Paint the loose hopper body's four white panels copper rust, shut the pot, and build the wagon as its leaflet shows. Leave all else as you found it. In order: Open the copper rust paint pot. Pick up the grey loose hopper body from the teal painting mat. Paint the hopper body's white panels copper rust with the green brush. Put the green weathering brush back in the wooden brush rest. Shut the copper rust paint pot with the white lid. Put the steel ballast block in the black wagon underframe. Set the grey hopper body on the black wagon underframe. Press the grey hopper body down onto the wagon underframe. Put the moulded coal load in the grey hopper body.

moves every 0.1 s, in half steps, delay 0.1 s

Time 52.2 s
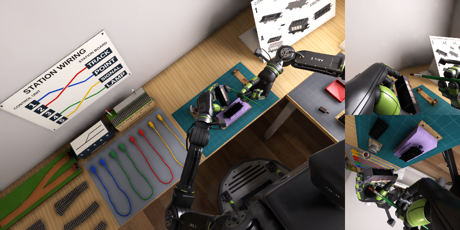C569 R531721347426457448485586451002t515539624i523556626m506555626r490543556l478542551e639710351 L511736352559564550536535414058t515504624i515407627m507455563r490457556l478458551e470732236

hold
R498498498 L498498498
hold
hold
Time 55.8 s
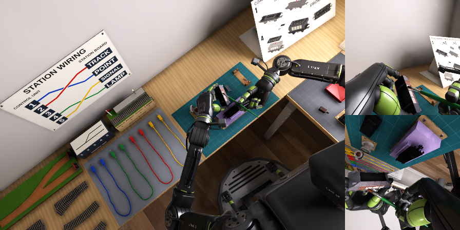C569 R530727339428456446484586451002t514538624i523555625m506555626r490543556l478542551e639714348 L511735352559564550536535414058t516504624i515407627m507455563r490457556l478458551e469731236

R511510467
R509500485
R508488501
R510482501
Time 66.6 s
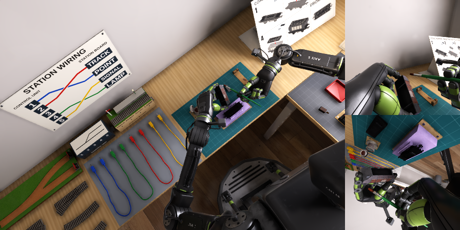C569 R531721347429456445488585448002t514539624i524556625m506556625r490543556l478542551e636711351 L511735353559564550535535413058t515504625i515407627m507455563r490457556l478458551e468731237

hold
hold
R503508486
R505518472t502510497m500494498
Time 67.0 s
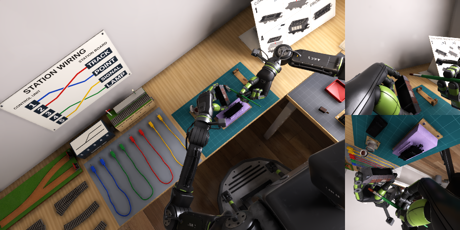C569 R531721347428456445488585448002t514539624i524556625m506556625r490543556l478542551e636711351 L511735353559564550535535413058t515504625i515407627m507455563r490457556l478458551e468731237

R505522466500498502500
R503522468
R500520474
R498516482
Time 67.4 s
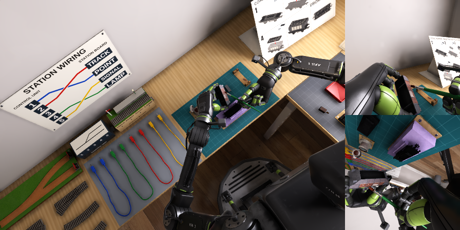C569 R531725341429456445487584448002t515539625i524556625m506555626r490543556l478542551e638713349 L511735353559564550535535413058t515504625i515407627m507455563r490457556l478458551e468731237

R499510490
hold
R500498498
hold
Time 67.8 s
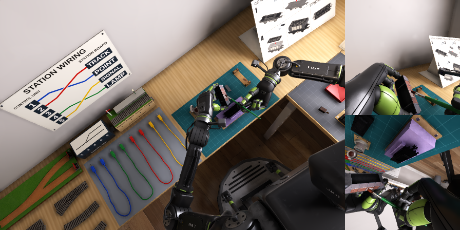C569 R531728338429455445487584448002t515538625i524555625m506555626r490543556l478542551e638714348 L511736353559564550535535413058t515504625i515407627m507455563r490457556l478458551e468731237

hold
hold
R503504488
R506506482e510496499
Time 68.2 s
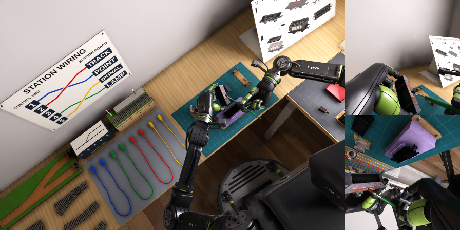C569 R531728338429456445487584448002t515538625i524555625m506555626r490543556l478542551e638714348 L511735353559564550535535413058t515504625i515407627m507455563r490457556l478458551e468731237

R507496491
R503482506t501511496i500497499m499494497
R495480516
R486484517
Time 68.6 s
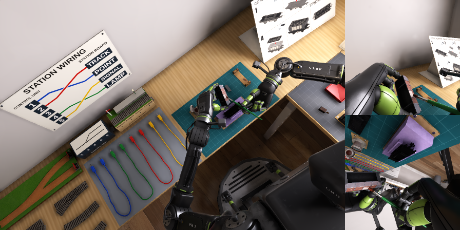C569 R532727337429455445487584448002t515539625i524556625m506555626r490543556l478542551e640713348 L511735353559564550535535413058t515504625i515407627m507455563r490457556l478458551e468731237

R488496503
R495512485
R504516478
R508510479
